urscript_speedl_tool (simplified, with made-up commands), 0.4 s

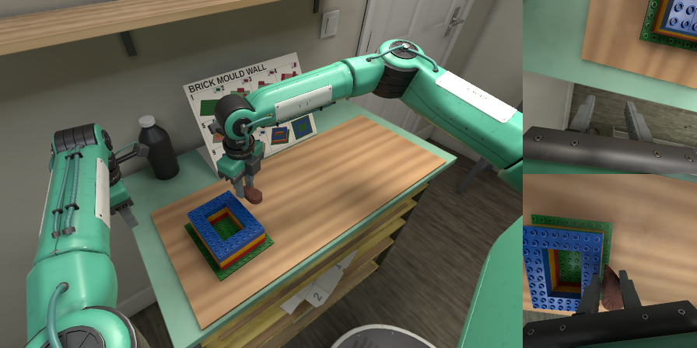R -60 485 445, 1 100 -1, 59 0 80, 27. L -335 491 375, 0 100 0, 62 0 -79, 44. Camera 600, -3 70 72, 100 4 0

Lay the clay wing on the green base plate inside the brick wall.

right: speedl(in_tool([0.033, -0.164, 0.017, -0.01, 0.00, 0.55]), a=5)
right: rq_move(198)
left: speedl(in_tool([-0.001, 0.000, 0.000, 0.00, 0.00, 0.00]), a=5)
left: rq_move(152)
